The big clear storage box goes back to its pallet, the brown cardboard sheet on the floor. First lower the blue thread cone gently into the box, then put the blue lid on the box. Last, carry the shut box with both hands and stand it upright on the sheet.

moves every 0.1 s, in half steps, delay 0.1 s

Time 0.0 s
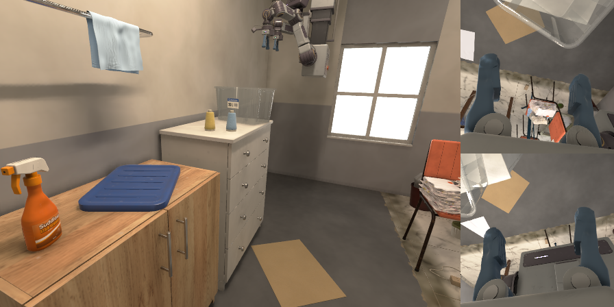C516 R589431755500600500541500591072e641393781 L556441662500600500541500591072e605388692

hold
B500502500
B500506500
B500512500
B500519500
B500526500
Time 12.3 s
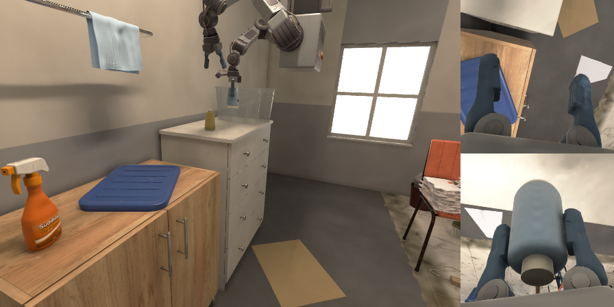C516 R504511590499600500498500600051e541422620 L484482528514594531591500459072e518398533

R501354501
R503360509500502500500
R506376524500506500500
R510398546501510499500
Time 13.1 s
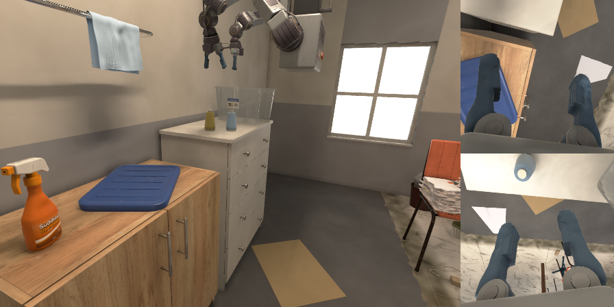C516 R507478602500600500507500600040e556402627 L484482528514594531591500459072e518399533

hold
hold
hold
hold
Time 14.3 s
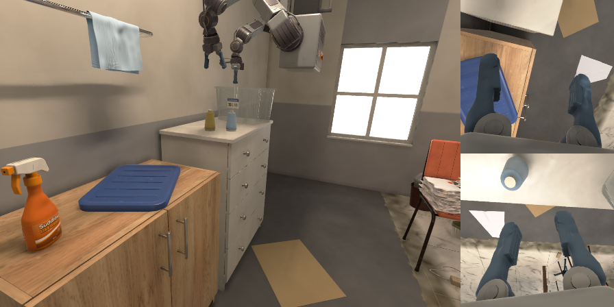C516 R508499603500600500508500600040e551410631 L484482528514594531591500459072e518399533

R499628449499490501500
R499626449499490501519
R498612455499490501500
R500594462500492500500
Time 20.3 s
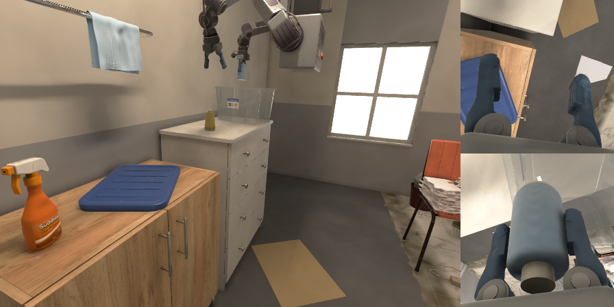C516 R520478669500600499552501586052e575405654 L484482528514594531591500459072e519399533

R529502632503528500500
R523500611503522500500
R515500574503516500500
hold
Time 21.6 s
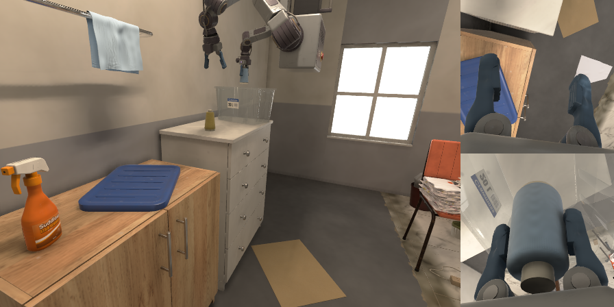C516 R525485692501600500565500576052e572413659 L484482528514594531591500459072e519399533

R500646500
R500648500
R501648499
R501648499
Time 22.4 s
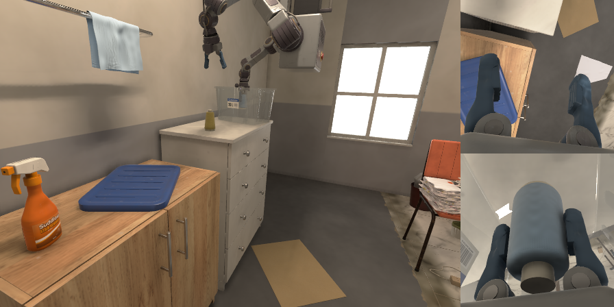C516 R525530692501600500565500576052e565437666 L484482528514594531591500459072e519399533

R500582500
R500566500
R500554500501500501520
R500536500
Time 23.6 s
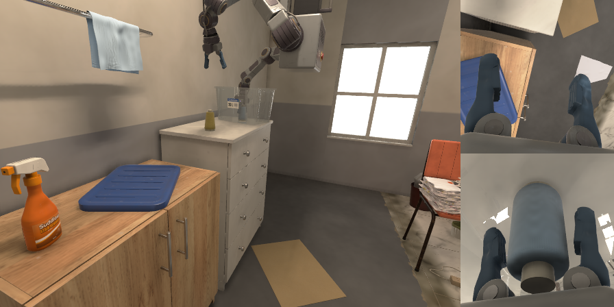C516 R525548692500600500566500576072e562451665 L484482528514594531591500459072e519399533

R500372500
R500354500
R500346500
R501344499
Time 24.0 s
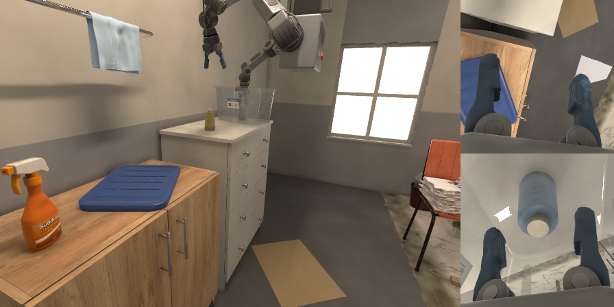C516 R525531692499600501566500576072e566438667 L484482528514594531591500459072e519399533

R501344499499498499500
R503354497499496499500
R504366493497490500500
R506392486499482501500
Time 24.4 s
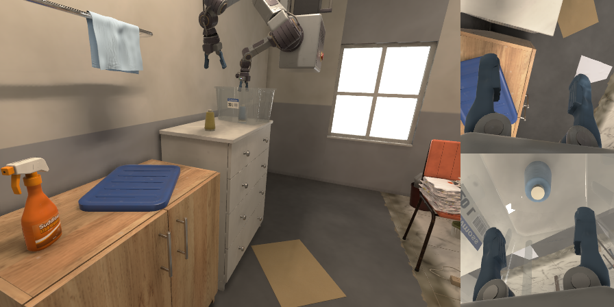C516 R525507692499600501565500576072e571423665 L484482528514594531591500459072e519399533

R509416480498474504500e531454490
R511444473498464507500
R512466469497456508500
R512480464495450510500
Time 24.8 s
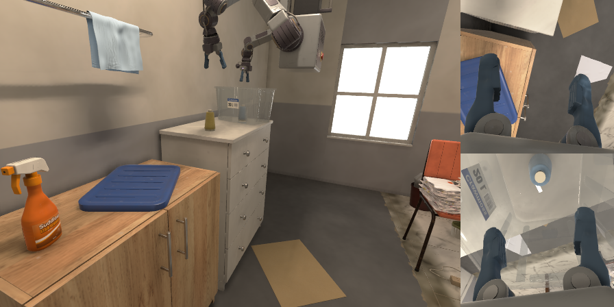C516 R526492689497600500556502583072e577415663 L484482528514594531591500459072e519399533

R514488462495448510500
R515490461497448511500
R515490461497448511500
R514490462497448511500
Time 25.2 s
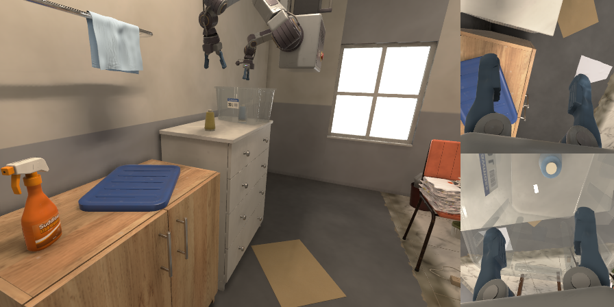C516 R529490684492600497531506595072e583412663 L484482528514594531591500459072e518399533

R514490462497448511500
R515492461497446511500
R515492461497446511500
R514492459497446511500
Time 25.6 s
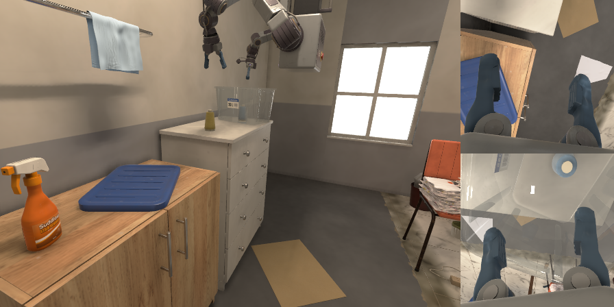C516 R531488678488599492503508600072e590410664 L484482528514594531591500459072e518399533

R515490461497448511500
R515492461497448511500
R515490461497448511500
R515492461497448511500
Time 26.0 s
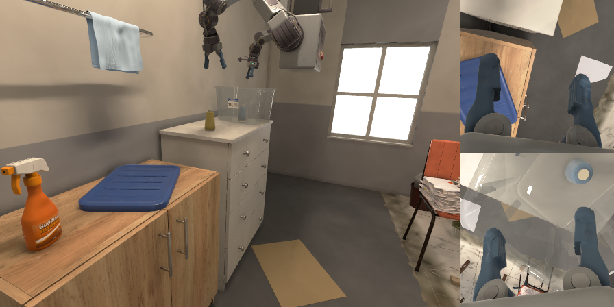C516 R533487672484598487474509596072e595409663 L484482528514594531591500459072e518399533

R515490461497448511500e527500502
R515492461497448511500
R515490461497448511500
R515490461497446511500
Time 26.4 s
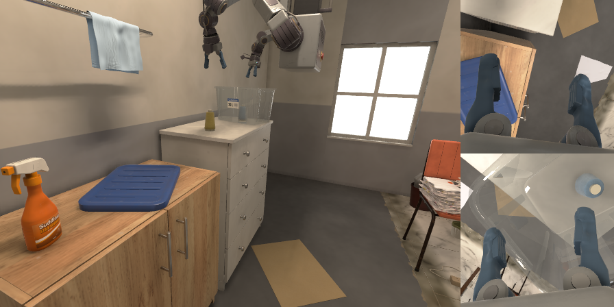C516 R536485666483597481448508585072e599408664 L484482528514594531591500459072e518399533

R517492459497446511500
R518492461497446511500
R518492461497448511500
R517490462497448511500
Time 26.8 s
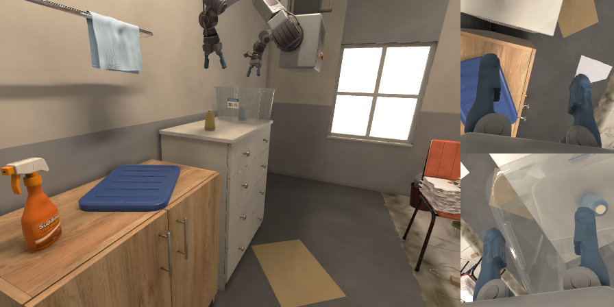C516 R538484659483595475425505566072e603408663 L484482528514594531591500459072e518399533

R515490464498450510500
R511494473500464508500
R506496483498478504500
hold
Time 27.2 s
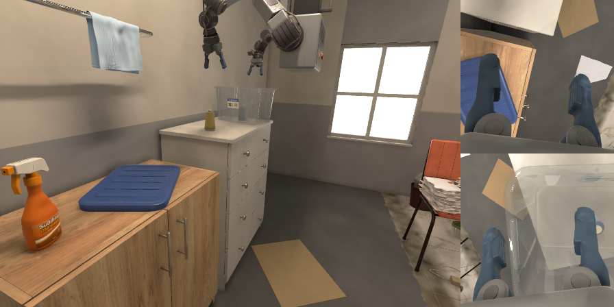C516 R541483654485594470410500544072e605406662 L484482528514594531591500459072e518399533

hold
R500500500500500500500
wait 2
B499503499
B498508496
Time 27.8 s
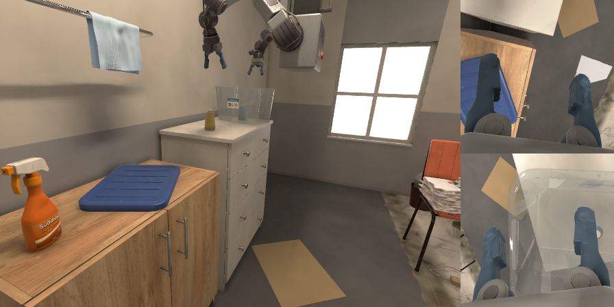C516 R541482653486594469409500541072e605406662 L484482528514594531591500459072e518399533

B496515493
B494521490
B492527487
B490533484
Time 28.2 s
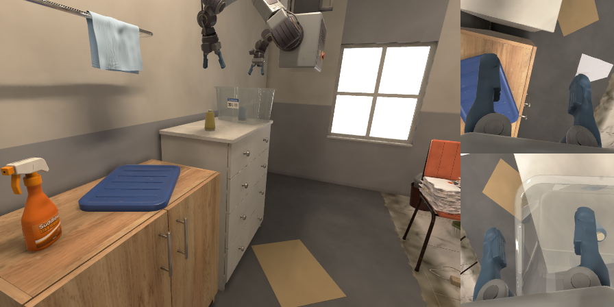C516 R542482649485594469410500543072e606406656 L483482524515594531590500457072e517399529

B489539481
B488545479
B487550476
B485554474
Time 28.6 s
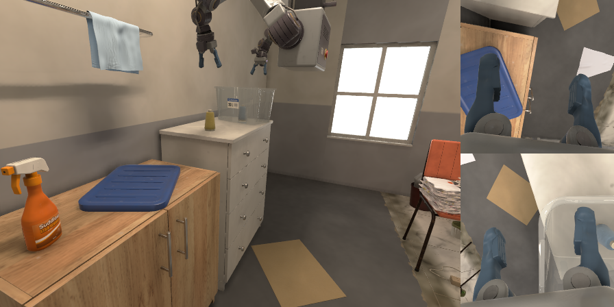C516 R544482635484594470412500547072e608406639 L479482514516594530588500453072e513399517

B484558472
B483562471
B482565469
B482568467
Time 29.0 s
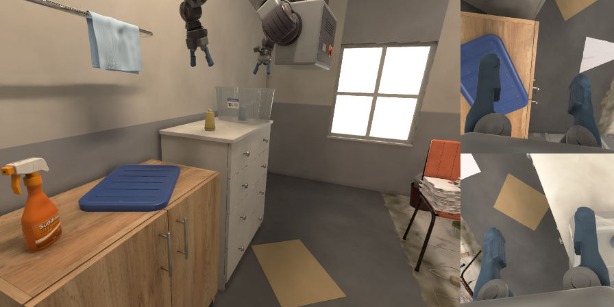C516 R546482614481594471416500554072e611406614 L472482499519594529584500446072e506399499

B481571466
B481573465
B480575464
B480575464
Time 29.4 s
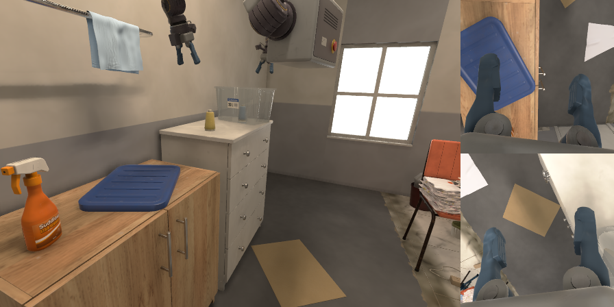C516 R546482588479594473421500562072e611406582 L461482481521594527578500438072e496399478

B480576464
B481575464
B481575464
B481573465
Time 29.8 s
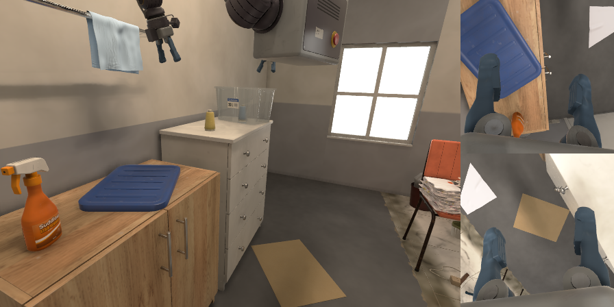C516 R544482561476594475428500570072e607406548 L448482463524594524572500430072e482399456

B481571466
B481569467
B482566468
B483563470
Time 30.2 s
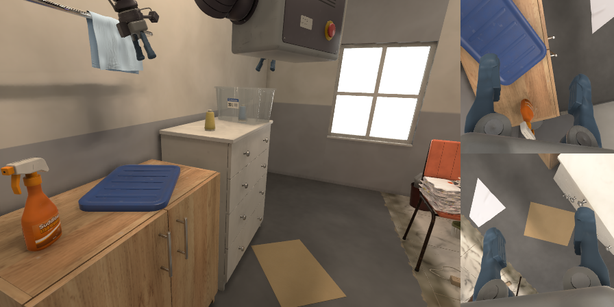C516 R539482535474594478435500576072e600406516 L434482447526594522564500424072e467399437

B484559472
B485555474
B486550476
B488545478
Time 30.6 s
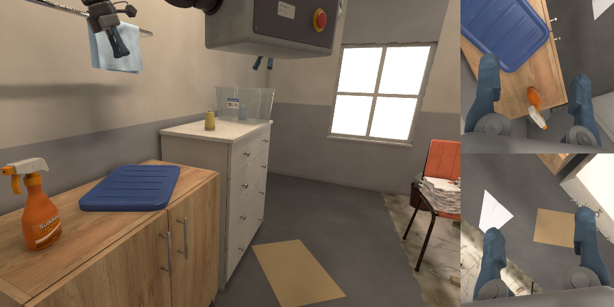C516 R533482514472594480442500581072e593406490 L421482434528594520558500418072e453399422

B489540481
B490535483
B492529486
B494522489
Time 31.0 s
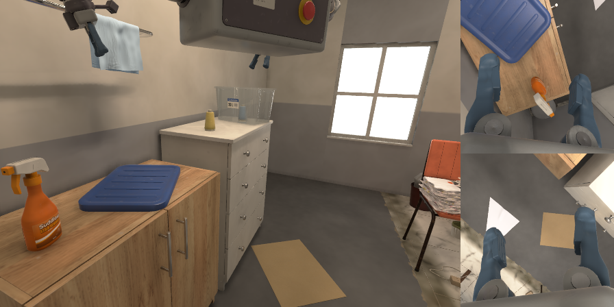C516 R527482500471594482447500585072e586406472 L411482427529594518553500415072e443399412

B495516492
B497510495
hold
hold
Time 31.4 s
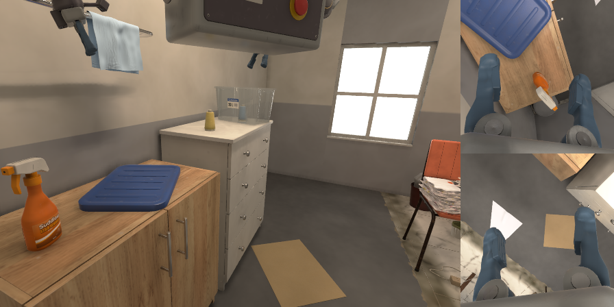C516 R525482493471594482449500586072e583406464 L407482423530594517551500414072e438399408

hold
hold
hold
R500502500 L500502500
R500508500e500508500 L500508500e500508500
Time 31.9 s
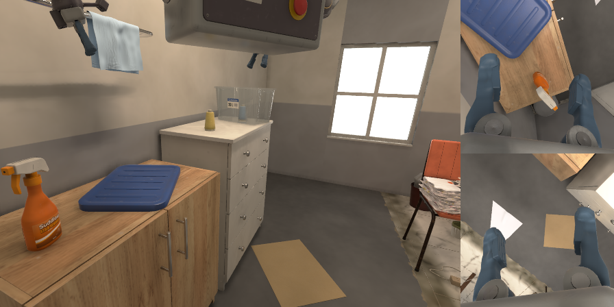C516 R525482494471594482449500586072e583406465 L407482424530594517551500414072e438399408

R500520500e500520500 L500520500e500520500
R500532500e500532500 L500532500e500532500
R500542500e500544500 L500542500e500544500
R500552500e500552500 L500552500e500552500
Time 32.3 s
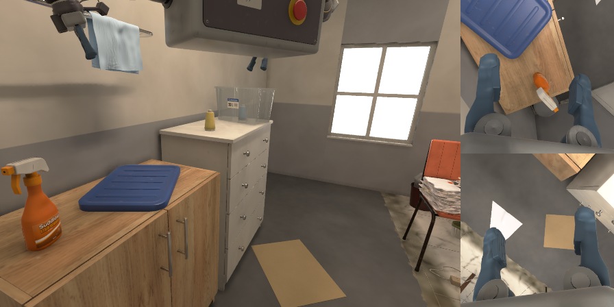C516 R525486494471594482449500586072e582409465 L407486424530594517551500414072e438401408

R500564500e500558503 L500564500e497560503
R500568500e498562504 L500568500e497562503
R500568500e500562503 L500568500e497562503
R500562500e501560501 L500562500e499560501
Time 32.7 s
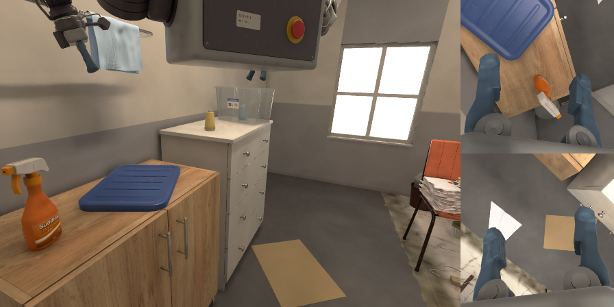C516 R525495494471594482449500586072e582417465 L407495424530594517551500414072e438409409

R500560500e500558500 L500560500e499560501
R500558500e500558500 L500560500e500558500
R500558500e500558500 L500558500e500558500
R500558500e500558500 L500558500e500558500
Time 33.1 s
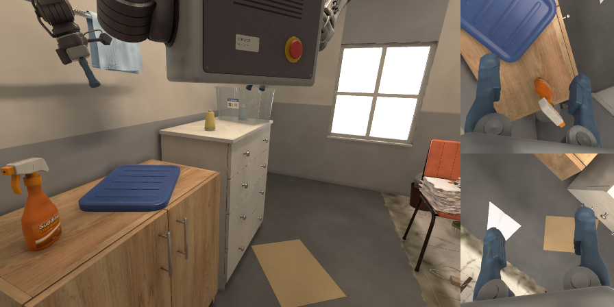C516 R525505494471594482449500586072e582426465 L407505424530594517551500414072e437419409

R500556500e500558500 L500556500e501558499
R500558500e500558500 L500558500e500558500
R500558500e500558500 L500556500e500558500
R500556500e500556500 L500556500e500556500
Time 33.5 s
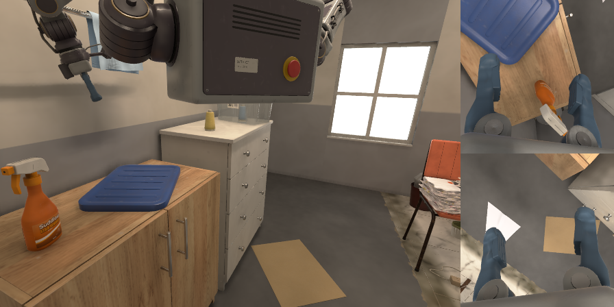C516 R525514494471594482449500586072e582435465 L407514424530594517551500414072e437428409

R500554500e500556500 L500554500e500556500
R500556500e500556500 L500556500e500556500
R500556500e500556500 L500556500e500556500
R500556500e500556500 L500554500e501556499
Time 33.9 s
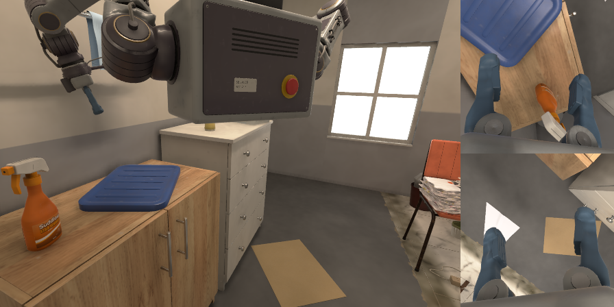C516 R525522494471594482449500586072e582444465 L407522424530594517551500414072e437436409

R500556500e500556500 L500556500e501556499
R500556500e500556500 L500556500e500558500
R500556500e500556500 L500558500e500558500
R500558500e500558500 L500558500e500558500
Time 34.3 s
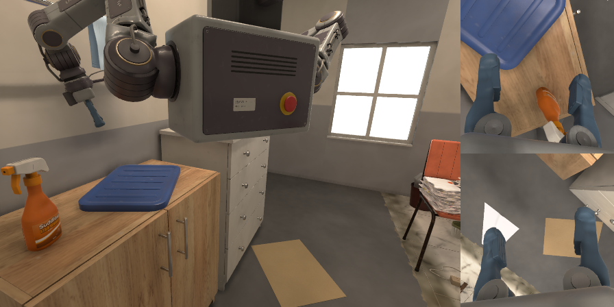C516 R525531494471594482449500586072e582453465 L407531424530594517551500414072e437445409

R500558500e500558500 L500558500e500558500
R500558500e500558500 L501558499e500558500
R500556500e500558500 L500556500e500556500
R500556500e500556500 L500556500e500556500
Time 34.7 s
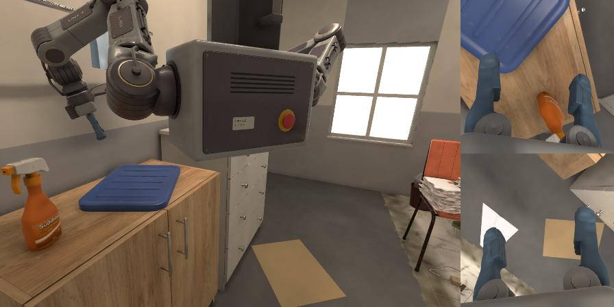C516 R525540494471594482449500586072e582462465 L407540424530594517551500414072e437454409

R500554500e501556499 L500554500e501556499
R500548500e502554496 L500548500e504554496
R500538500e500548494 L500540500e504546493
R500528500e500534494 L500528500e503534494
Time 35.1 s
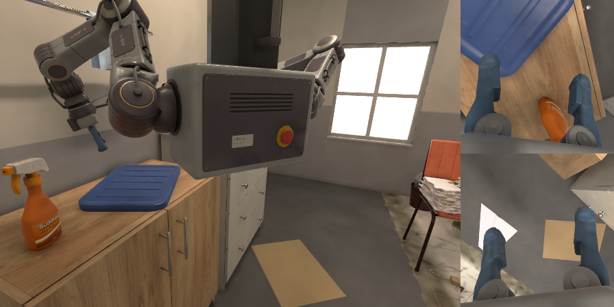C516 R525548494471594482449500586072e582470465 L407548424530594517551500414072e438463409

hold
hold
hold
hold
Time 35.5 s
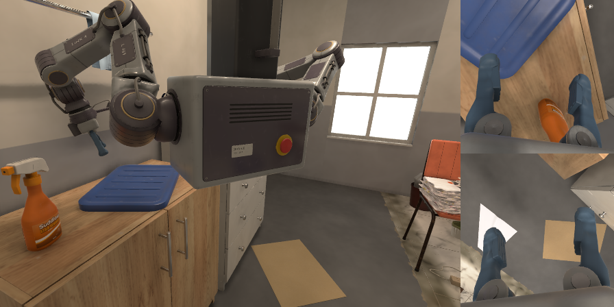C516 R525551494471594483449500586072e582475464 L407551424530594517551500414072e438467408

R475506497500506497495 L491506508500500500495
R445510494502512496486 L481510521499498501486
R407514489503520492500 L469514535
R380518487503524489477 L459518544498496504478
R365520482503528489500 L455522551
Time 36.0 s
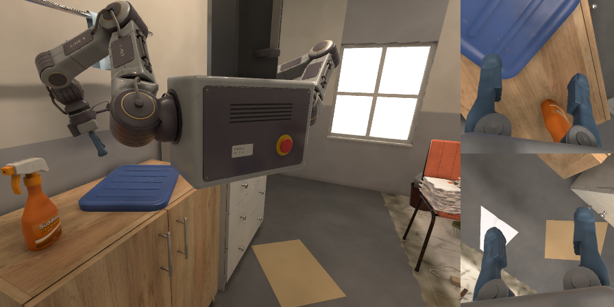C516 R519552493472595485453500588068e578474467 L405552426529594517551499414065e436468409

R356522482503530489480 L452522554498496504484
R353524479503530489500 L450522555498496504500
R352524481503530489489 L450522555498496504487
R352524481503530489500 L450524555500496506500
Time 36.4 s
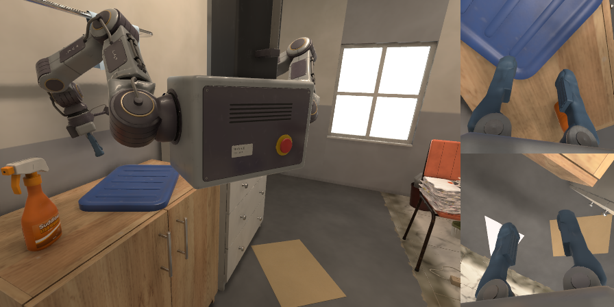C516 R498555491477597490467502594040e559472472 L398555434527595516553499415041e429472410

R353526479505530490487 L450524555500496506486
R359532479505528490500 L451530552500496506500
R367540482505526490487 L448538550498496504487
R383556490503522492500 L442556547
